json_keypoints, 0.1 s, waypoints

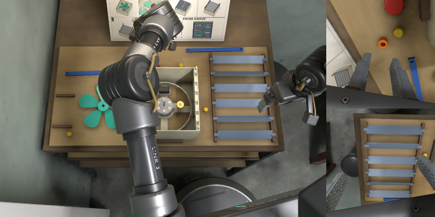R 355 -126 256, 0 0 -100, 0 100 0, 110. L 691 195 79, 17 17 -97, -71 70 0, 31. Base. Camera 168 260 1045, 30 -9 -95, -25 -97 1
{"right": {"points": [355.1, -126.0, 376.3, 355.1, -191.0, 256.3, 355.1, -61.0, 256.3]}, "left": {"points": [670.8, 174.5, 195.3, 673.4, 212.9, 78.8, 709.6, 177.5, 79.0]}, "base": [0.0, 0.0, 0.000]}

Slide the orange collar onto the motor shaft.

{"right": {"points": [355.3, -125.5, 376.8, 355.3, -190.5, 256.8, 355.2, -60.5, 256.8]}, "left": {"points": [670.3, 173.3, 174.5, 672.2, 212.1, 58.1, 708.4, 176.6, 58.0]}, "base": [0.1, 0.0, 0.000]}
